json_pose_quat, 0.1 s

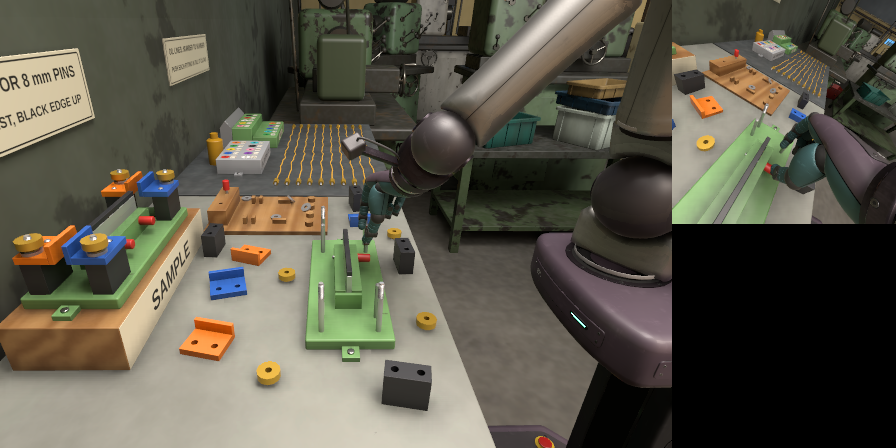R 434 -96 91, 25 -8 -96, 9 -99 11, 16, tips 15 25 125, 15 68 126, 7 43 74, -10 40 66, -21 39 59. Base. Camera 502 531 408, -3 -90 -44, -100 2 1
{"arm": {"position": [0.434, -0.096, 0.091], "rotation": [0.049, 0.990, 0.052, 0.124], "gripper": 0.016, "thumb": [0.015, 0.025, 0.125], "index": [0.015, 0.068, 0.126], "middle": [0.007, 0.043, 0.074], "ring": [-0.010, 0.040, 0.066], "little": [-0.021, 0.039, 0.059]}, "base": [0.000, 0.000, 0.000]}

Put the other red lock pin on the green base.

{"arm": {"position": [0.470, -0.130, 0.124], "rotation": [0.171, 0.962, 0.194, 0.093], "thumb": [0.015, 0.025, 0.124], "middle": [0.006, 0.044, 0.074], "ring": [-0.010, 0.041, 0.065]}}
